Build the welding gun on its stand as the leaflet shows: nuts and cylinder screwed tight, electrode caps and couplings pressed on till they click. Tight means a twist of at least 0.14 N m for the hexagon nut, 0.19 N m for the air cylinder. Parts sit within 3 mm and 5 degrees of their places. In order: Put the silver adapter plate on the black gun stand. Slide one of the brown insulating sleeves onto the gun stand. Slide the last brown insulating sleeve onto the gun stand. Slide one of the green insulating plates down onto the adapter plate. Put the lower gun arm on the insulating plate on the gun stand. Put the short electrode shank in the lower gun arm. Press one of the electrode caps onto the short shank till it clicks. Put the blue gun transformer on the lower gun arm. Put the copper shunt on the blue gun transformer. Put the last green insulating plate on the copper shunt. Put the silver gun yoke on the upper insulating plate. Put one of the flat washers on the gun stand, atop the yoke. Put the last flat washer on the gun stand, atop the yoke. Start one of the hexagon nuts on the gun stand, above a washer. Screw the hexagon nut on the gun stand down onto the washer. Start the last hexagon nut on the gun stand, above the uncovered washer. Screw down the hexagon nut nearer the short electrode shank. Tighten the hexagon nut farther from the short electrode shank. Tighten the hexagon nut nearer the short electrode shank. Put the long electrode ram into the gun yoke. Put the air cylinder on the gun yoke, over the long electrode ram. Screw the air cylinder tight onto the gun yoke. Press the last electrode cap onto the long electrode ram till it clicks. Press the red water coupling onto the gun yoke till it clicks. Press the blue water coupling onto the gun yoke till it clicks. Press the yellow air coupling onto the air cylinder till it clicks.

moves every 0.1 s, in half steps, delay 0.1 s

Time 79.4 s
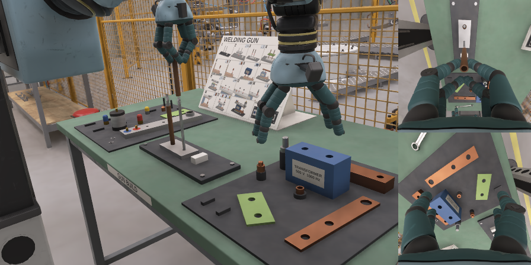C520 R542551399500600500400500494112t519434631i519566631m481566631r481434631e505478334 L489526473500600500582500557007t519511631i519488631m481493630r481504630e446478536

hold
hold
hold
L496500502
hold
Li500515494
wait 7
L496500499
L496502499
L496504499
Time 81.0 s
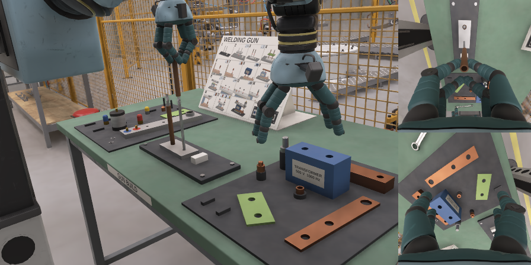C520 R542551399500600500400500494112t519434631i519566631m481566631r481434631e505478334 L489526473500600500582500557007t519511631i519488631m481493630r481504630e446478537

L496506499
L497508500
L496510502
hold
